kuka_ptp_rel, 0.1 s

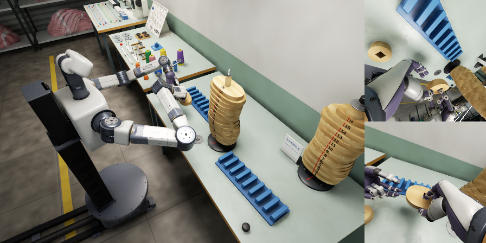R joints 75 46 -62 126 43 -96 97, 544 -146 178, 26 26 -93, 90 -41 13, 13, tips 15 27 124, 15 65 125, 7 45 63, -10 43 56, -22 42 51. L joints 69 15 -51 63 104 -86 110, 606 -58 171, -33 -94 0, -9 3 100, 44, tips 15 -17 124, 24 -76 125, 6 -76 125, -10 -40 66, -21 -39 60. Torso joints 491. Base. Camera -110 -998 998, 44 58 -69, 76 -65 -6

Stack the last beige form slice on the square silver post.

R: GRIP(0.0)
L: PTP_REL {A1 -0.16, A2 -0.01, A3 -0.06, A4 0.58, A5 -0.11, A6 0.26, A7 0.45}
L: GRIP(42.9)
L: SET_thumb({thumb_x 0.3, thumb_y -1.4, thumb_z -0.2})
